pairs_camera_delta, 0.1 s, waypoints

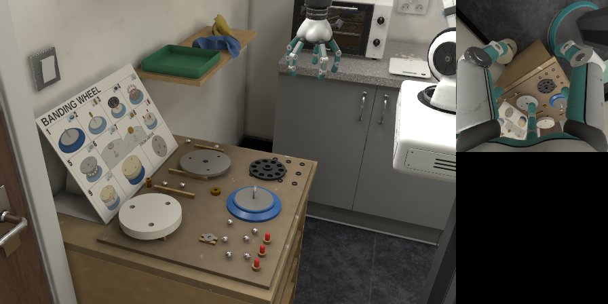R 251 -256 1326, -1 86 51, -34 48 -81, 126, tips 0 -73 147, 66 -22 147, 41 57 147, -41 57 147, -66 -22 147. Base. Camera 1562, 2 -86 -51

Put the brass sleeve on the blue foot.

position x=-29 y=+9 z=-16 rotation rx=-0.2 ry=-0.2 rz=+0.3 grip=-11 thumb thumb_x=+0 thumb_y=+4 thumb_z=+0 index index_x=-7 index_y=+2 index_z=+0 middle middle_x=-4 middle_y=-6 middle_z=+0 ring ring_x=+4 ring_y=-6 ring_z=+0 little little_x=+7 little_y=+2 little_z=+0 | base forward=+0 left=+1 turn_left=+0.0
